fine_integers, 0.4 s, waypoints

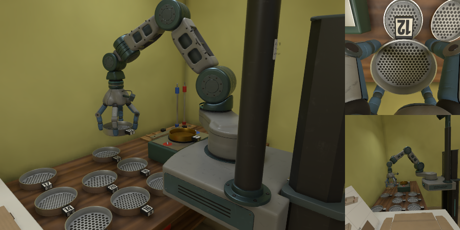R 572 16 171, 1 0 -100, 70 71 1, 117, tips 0 -66 157, 68 0 158, 0 70 158, -67 0 157. Base. Camera -235 576 478, 65 -72 -26, -74 -67 0
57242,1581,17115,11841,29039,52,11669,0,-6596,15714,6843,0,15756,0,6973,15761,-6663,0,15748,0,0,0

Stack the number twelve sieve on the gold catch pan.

51546,-7697,18834,11880,29099,-28,10213,0,-4913,15630,4243,100,15656,0,4272,15661,-4163,100,15648,11,0,2
